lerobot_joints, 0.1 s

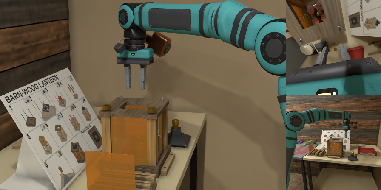R joints 27 14 76 0 90 59, 726 -333 223, 0 0 -100, 100 8 0, 38. Camera 160 847 518, 40 -88 -24, -91 -41 -2
{"j1.pos": 26.6, "j2.pos": 14.3, "j3.pos": 75.6, "j4.pos": 0.0, "j5.pos": 89.6, "j6.pos": 59.0, "grip.pos": 35}

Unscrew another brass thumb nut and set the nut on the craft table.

{"j1.pos": 22.3, "j2.pos": 12.3, "j3.pos": 74.9, "j4.pos": 0.0, "j5.pos": 92.5, "j6.pos": 81.8, "grip.pos": 35}
